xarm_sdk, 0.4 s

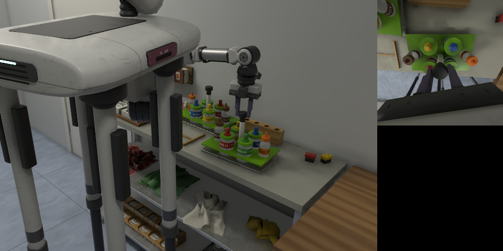R 522 -257 182, -1 1 -100, 2 -100 -1, 34. Base. Camera -710 -616 709, 82 39 -42, 44 -90 2
arm.set_servo_cartesian([522.3, -256.9, 182.4, -179.6, 0.3, 1.3])
arm.set_gripper_position(263)
base.move(0.0, 0.0, 0.0)

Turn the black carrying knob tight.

arm.set_servo_cartesian([522.3, -256.8, 182.4, -180.1, 0.2, -52.3])
arm.set_gripper_position(0)
base.move(-0.1, 0.2, 0.0)
